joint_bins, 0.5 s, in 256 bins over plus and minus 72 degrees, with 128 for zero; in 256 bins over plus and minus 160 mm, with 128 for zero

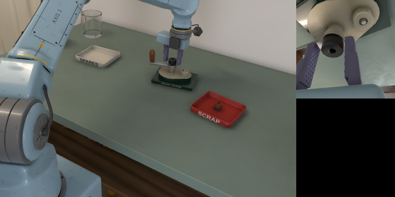R joints -25 61 -62 79 29 85 118, 660 -58 78, 0 -1 -100, -5 -100 1, 39. Torso joints 490. Base. Camera -187 -410 527, 73 39 -55, 50 -86 6

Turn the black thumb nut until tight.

140 118 157 121 108 115 48 137 128 128 128 128
